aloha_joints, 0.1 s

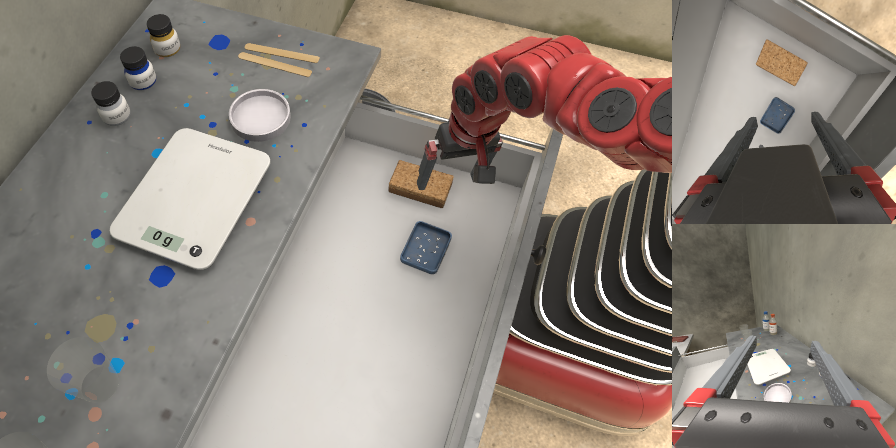R joints -33 2 28 19 -39 14 -83, 625 67 505, 47 88 -7, 87 -48 -9, 80. L joints -21 -9 27 27 48 -23 -19, 347 179 165, 12 -7 -99, -84 -55 -6, 80. Torso joints 869. Camera 274 779 983, 22 -47 -85, -93 -37 -3
[-0.363, -0.150, 0.477, 0.479, 0.837, -0.398, -0.340, 1.00, -0.575, 0.039, 0.486, 0.325, -0.675, 0.241, -1.453, 1.00, 0.869]

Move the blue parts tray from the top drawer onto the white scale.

[-0.530, -0.129, 0.457, 0.448, 0.808, -0.437, -0.459, 1.00, -0.575, 0.039, 0.485, 0.325, -0.674, 0.241, -1.453, 1.00, 0.869]
